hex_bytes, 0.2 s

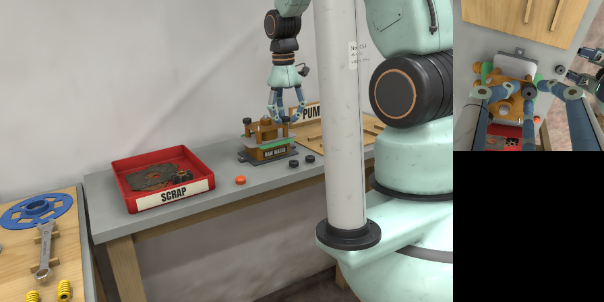R 140 297 938, 0 100 -1, 15 -1 -99, 32, tips 0 -24 146, 21 12 146, -21 12 146. Base. Camera 408, -3 38 92, 100 9 0

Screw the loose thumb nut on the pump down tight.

8008008007FF81B869D658008348007C97D97FF8347E5800800800800
